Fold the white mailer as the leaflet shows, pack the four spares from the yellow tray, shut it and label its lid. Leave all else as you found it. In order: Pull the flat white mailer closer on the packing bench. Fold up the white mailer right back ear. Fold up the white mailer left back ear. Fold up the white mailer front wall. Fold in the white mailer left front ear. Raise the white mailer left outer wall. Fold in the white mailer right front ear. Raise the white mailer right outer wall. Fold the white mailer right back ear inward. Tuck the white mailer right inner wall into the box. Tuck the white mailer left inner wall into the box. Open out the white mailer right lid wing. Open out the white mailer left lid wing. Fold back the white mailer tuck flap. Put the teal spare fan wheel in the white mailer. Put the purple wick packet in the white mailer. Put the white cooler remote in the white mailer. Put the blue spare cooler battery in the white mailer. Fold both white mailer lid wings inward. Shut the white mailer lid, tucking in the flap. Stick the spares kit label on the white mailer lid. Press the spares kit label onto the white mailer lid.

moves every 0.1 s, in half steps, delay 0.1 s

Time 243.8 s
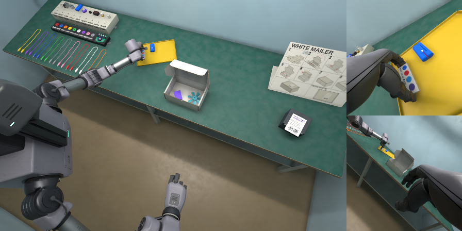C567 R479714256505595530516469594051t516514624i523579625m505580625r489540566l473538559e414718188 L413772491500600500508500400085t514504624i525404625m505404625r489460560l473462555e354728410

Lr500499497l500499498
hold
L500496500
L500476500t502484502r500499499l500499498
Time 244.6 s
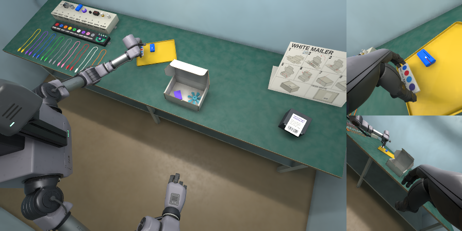C567 R479714256505595530516469594051t516514624i523579625m505580625r489540566l473538559e414718188 L413760491500600500508500400085t515504624i525404625m505404625r488458556l472460551e352725413

L500396500
L500436500
L500476500
hold
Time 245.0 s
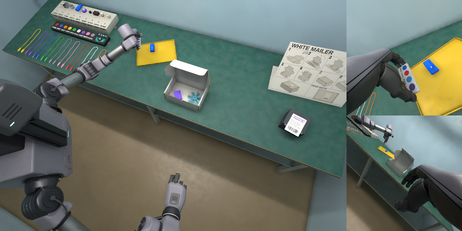C567 R479714256505595530516469594051t516514624i523579625m505580625r489540566l473538559e414718188 L413743491500600500508500400085t515504624i525404625m505404625r488457556l472460551e351719418

L500502500
hold
hold
L510500463502516498500
L521498427502532498500
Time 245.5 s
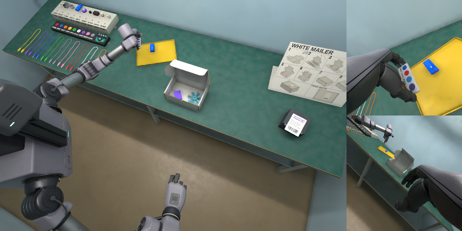C567 R479714256505595530516469594051t516514624i523579625m505580625r489540566l473538559e414718188 L413743491500600500508500400085t515504624i525404625m505404625r488457556l472460551e352719418

L521498408505540497500
L523498411503540497500
L524498413503540497500
L527498410503540495500t500484501
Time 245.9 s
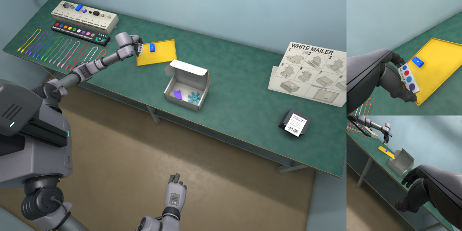C567 R479714255505595530516469594051t516514624i523579625m505580625r489540566l473538559e414718188 L418743474502600503483504401085t515504624i525404625m505404625r488457556l472460551e340721418

L525498409503540495500
L523498407503540497500
L525498409503540497500
L525498409503542497500
